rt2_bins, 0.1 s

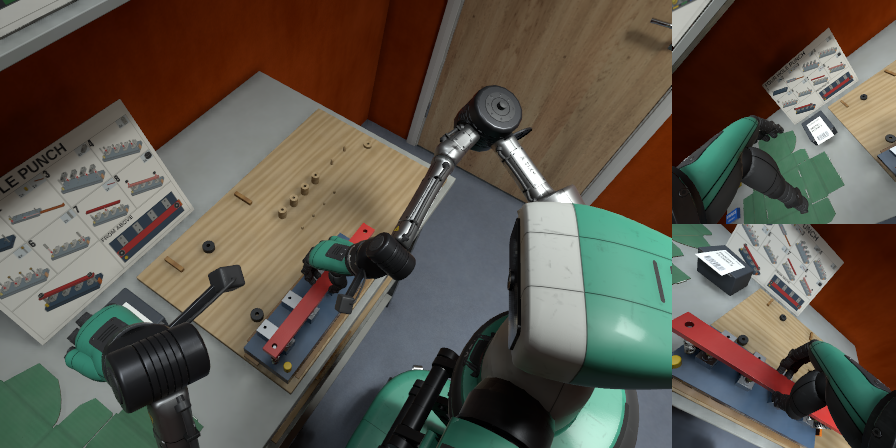R 426 12 969, 1 0 -100, 100 0 1, 24, tips 14 27 124, 23 66 125, 5 66 125, -10 43 56, -22 42 51. L 491 338 1221, 0 0 -100, -100 0 0, 96, tips 15 12 123, 21 -106 124, 4 -106 125, -13 -107 122, -28 -104 102. Base. Camera 228 393 1813, 25 -50 -83, -83 -55 8

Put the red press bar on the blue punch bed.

0 128 128 125 129 130 128 231 128 128 128 128 128 128 128 128 128 128 128 128 128 128 128 128 128 128 128 128 128 0 128 128 128 128 128 128 128 128 128 128 128 128 128 128 128 128 128 128
